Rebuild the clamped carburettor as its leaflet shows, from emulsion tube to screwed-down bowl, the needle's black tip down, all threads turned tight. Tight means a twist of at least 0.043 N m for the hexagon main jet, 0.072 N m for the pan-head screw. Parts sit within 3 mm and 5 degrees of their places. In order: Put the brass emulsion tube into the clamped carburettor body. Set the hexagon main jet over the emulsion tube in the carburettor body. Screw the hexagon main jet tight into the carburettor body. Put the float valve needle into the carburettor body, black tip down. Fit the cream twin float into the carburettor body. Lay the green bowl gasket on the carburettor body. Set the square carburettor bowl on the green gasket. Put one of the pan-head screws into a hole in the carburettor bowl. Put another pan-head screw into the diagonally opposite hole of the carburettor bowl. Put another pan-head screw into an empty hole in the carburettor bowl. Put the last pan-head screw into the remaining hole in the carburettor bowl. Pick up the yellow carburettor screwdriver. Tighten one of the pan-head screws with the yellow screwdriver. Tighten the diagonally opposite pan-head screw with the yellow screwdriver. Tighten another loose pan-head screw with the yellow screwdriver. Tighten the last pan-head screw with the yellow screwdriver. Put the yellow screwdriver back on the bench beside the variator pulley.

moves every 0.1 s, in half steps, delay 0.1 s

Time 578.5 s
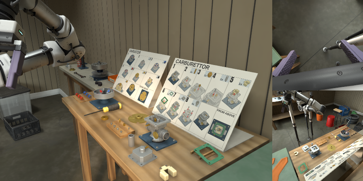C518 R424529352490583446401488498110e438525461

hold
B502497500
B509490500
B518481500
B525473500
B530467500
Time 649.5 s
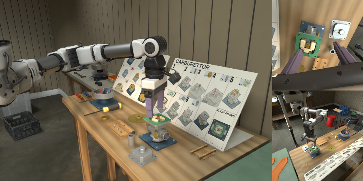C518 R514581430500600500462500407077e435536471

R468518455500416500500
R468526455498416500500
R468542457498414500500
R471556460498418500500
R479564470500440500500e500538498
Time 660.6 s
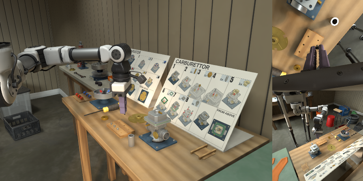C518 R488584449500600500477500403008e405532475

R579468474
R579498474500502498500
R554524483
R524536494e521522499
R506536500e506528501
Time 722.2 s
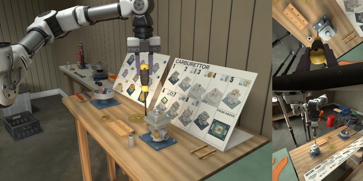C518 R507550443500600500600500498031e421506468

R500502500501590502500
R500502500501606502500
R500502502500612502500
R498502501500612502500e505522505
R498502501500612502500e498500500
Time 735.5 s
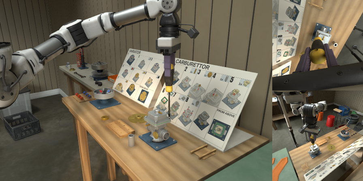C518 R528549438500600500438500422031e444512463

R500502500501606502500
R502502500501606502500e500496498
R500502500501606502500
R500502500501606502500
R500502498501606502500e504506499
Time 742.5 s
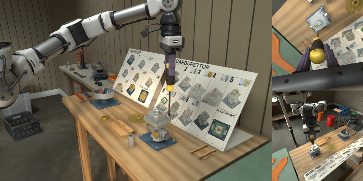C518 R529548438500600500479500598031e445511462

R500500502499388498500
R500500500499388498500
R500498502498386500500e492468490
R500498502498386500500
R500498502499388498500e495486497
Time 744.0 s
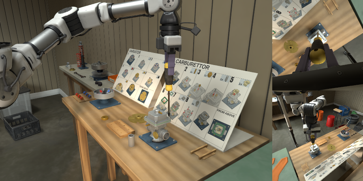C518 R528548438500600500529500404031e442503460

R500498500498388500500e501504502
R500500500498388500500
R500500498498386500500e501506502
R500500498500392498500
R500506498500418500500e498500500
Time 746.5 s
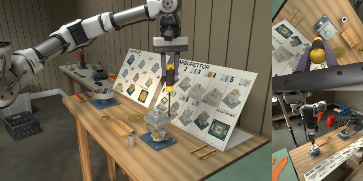C518 R529550438500600500402500519031e445514463

R500502500501612502500
R500502500502612500500
R500502498502612500500e502504500
R500502500501612502500e497486497
R498502500502602500500
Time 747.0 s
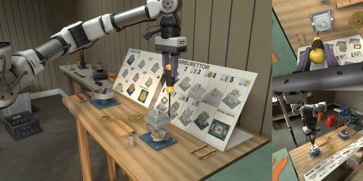C518 R529550438500600500467500594031e445513463

R500496500502550500500
R500490500500488500500
R502490500500436500500
R500494500500404500500
R500498500500390500500
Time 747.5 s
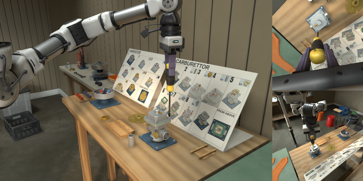C518 R529548438500600500478500598031e445511463

R501500502499388498500
R501500502499388498500
R500498502499388498500
R500498500499388498500
R498500501500388500500
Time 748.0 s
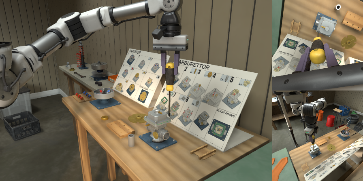C518 R529548438500600500402500522031e443504461

R498500501498386500500e495486495
R500498502499386498500e500504502
R500498502499388498500
R498500500498388500500e500498500
R498500500500388500500e500502500
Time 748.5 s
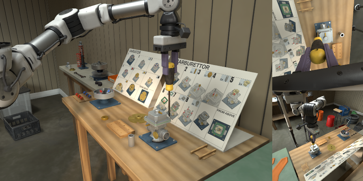C518 R529548439500600500425500434031e442503460

R500500500500388498500e500500500
R500500500499388498500e501504502
R498500500499386498500
R498500500498386500500e500500500
R499498498498388500500e502504500
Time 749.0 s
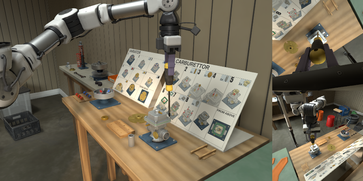C518 R528548439500600500530500405031e442503460

R500500498498388500500
R500500500500388500500e500500500
R500498500500388498500
R500500498500392498500e501504502
R499506498500416500500e505516505
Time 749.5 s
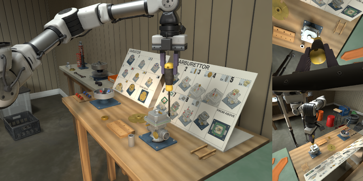C518 R528548438500600500594500467031e442502460

R500512498498448500500
R500508500500474500500
R500502500
hold
hold
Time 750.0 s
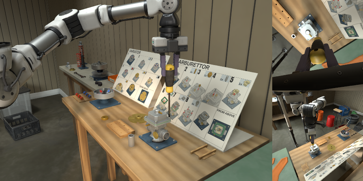C518 R528550438500600500599500511031e442504461

R500502502500534500500
R500502502500570500500
R500502502500592502500
R500502500501606502500
R500502500501612502500
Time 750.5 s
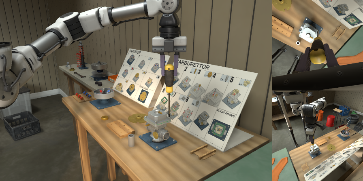C518 R528550438500600500592500460031e443508462

R500502502500614502500
R500502502500614502500
R500502500501614502500
R500502500501614502500e504502499
R500502500501612502500
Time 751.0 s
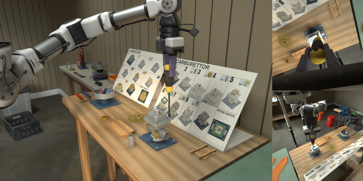C518 R528550438500600500511500401031e444512463

R500502500501612502500
R500502500501612502500e504510501
R500502500501612502500e499492498
R500502500501612502500
R500502500501612502500
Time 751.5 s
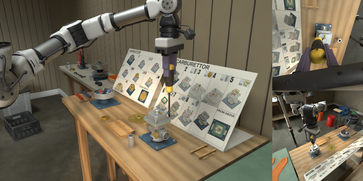C518 R528550438501600500420501440031e444513463

R502502500501614502500e503492497
R500502500501614502500
R500502500501612502500
R500502498501612502500e504504499
R500502500501612502500e499484496
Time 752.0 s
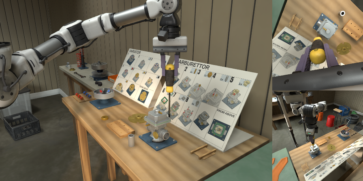C518 R529550438500600500408500539031e445514463

R498502500501612502500
R498502500501612502500
R500502498501614502500
R500502498501602502500
R500496500502550500500
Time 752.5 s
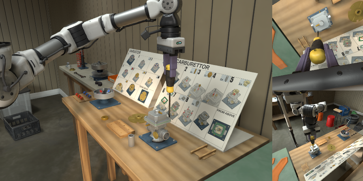C518 R529550438500600500486500599031e446515463

R500490500500488500500
R500490502500436500500
R500494500500404500500
R500498500499390498500
R501500502499388498500
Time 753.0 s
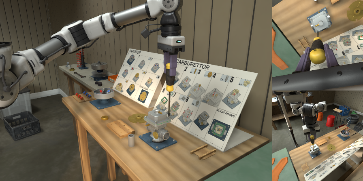C518 R529548438499600500450500587031e445512462

R500500502499388498500
R500498502498388500500
R500498500498388500500
R500500502500386500500e495484495
R500500502500386498500
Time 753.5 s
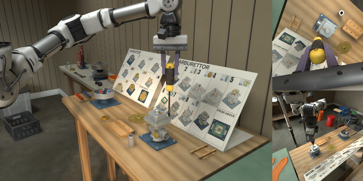C518 R529548438500600500400500501031e444507461

R500498500499388498500
R498498501499388498500
R498500501499388498500e496490499
R498500501500388500500e500500500
R500500500498388500500
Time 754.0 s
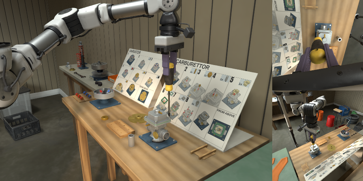C518 R528548438500600500449500414031e442503460

R500500500498386500500e500500500
R498498500500386498500e500502502
R499500498500388498500
R500500498498388500500e500500500
R500498498498388500500
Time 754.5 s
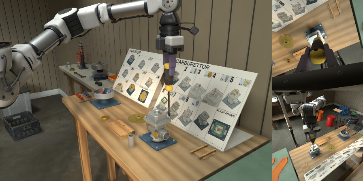C518 R528549438500600500549500413031e442502460

R500500500500388500500e498498500
R498498500500388498500e501506502
R500500498499392498500e501512504
R500506498498416500500
R500512500500452500500
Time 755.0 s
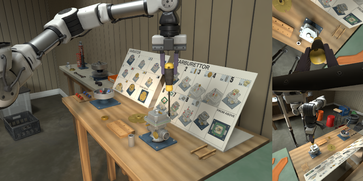C518 R528548438500600500599500486031e442503460

R500508500500508500500
R500502500500558500500
R500502500501590502500
R500502500501606502500
R500502502500612502500
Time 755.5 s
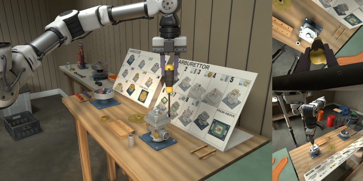C518 R528550438500600500592500460031e443506461

R500502502500612502500e502518507
R500502502500612502500
R500502500501612502500
R500502500501612502500
R500502500501612502500
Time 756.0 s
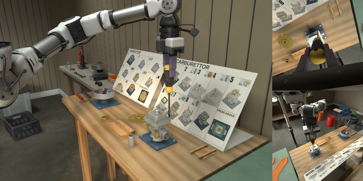C518 R528550438500600500512500401031e444511463

R500502500500614502500
R500502500501614502500e504510501
R500502500501612502500e502500499
R500502500501612502500e501488496
R502502500501612502500
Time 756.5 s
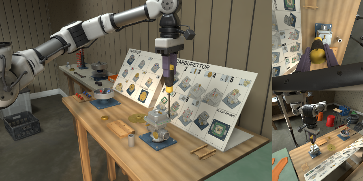C518 R529550438501600500420501440031e444513463

R500502500501612502500
R500502500501612502500e503492497
R500502500501612502500
R500502500501612502500e500502500
R500502498501614502500
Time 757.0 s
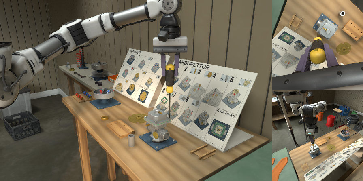C518 R529550438501600500408501538031e445513463

R500502500501614502500e499490498
R498502500501612502500
R498502500502612500500
R500502498502606500500
R500502500501566502500
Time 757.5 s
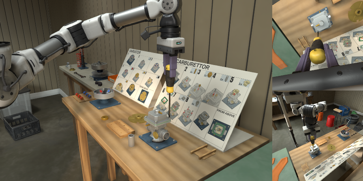C518 R528550438501600500477500597031e445514463

R500502500502524500500
hold
hold
R500496500500482500500
R502490500500462500500
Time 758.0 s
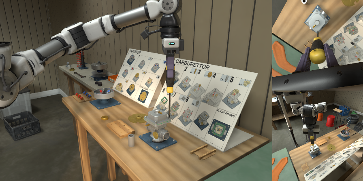C518 R528550438500600500505500600031e445515463

R502490500500430500500
R500496500500402500500
R500498502499390498500
R501498502499388498500
R500498502498388500500
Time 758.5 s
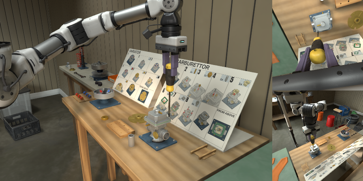C518 R529549438500600500433500575031e444510462

R500500500498388500500e492470492
R500500502499388498500
R500498502500388498500
R500498502500386498500
R500500500499386498500e498496500
